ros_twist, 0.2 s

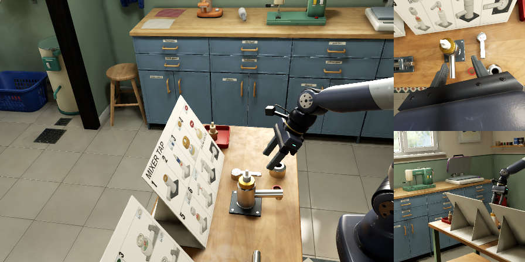R 377 -165 962, 49 3 -87, 6 -100 0, 57. Camera 501 655 1649, 9 -81 -58, -100 -7 -6

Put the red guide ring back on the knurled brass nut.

twist: {linear: {x: -0.067, y: -0.035, z: -0.093}, angular: {x: 0.02, y: -0.57, z: -0.08}}
gripper: {position: 0.057}
